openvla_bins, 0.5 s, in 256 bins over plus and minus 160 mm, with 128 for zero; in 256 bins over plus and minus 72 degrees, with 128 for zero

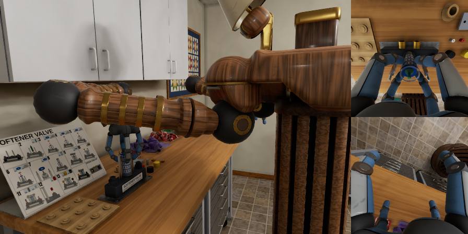R 498 21 1585, 3 99 15, -70 13 -71, 195, tips 0 -110 179, 109 0 179, 0 109 179, -109 0 179. L -216 175 1011, 2 99 15, -36 -13 92, 47, tips 0 33 178, 33 0 176, 0 -34 177, -34 2 177. Base. Camera 1411, -3 -99 -15

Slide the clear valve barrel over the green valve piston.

129 128 127 128 128 128 255 128 128 128 128 128 128 128 128 128 128 128 128 128 101 126 128 128 128 91 128 138 128 137 128 129 128 119 129 118 127 129 128 128 128
